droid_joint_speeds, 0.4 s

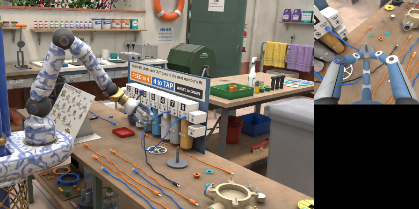R joints 48 16 30 131 55 -35 84, 508 -274 227, 56 -61 -56, -82 -32 -47, 18, tips 0 -17 146, 15 8 146, -15 8 147. Torso joints 517. Base. Camera -481 -1533 741, 61 75 -26, 78 -62 4

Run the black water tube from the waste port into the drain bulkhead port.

[0.14, 0.39, -0.03, -0.24, 0.22, -0.32, 0.61, 0.87, 0.000, 0.000, 0.000, 0.000, 0.000, 0.000, 0.000, 0.000, 0.000, 0.000, 0.000, 0.000, 0.000]
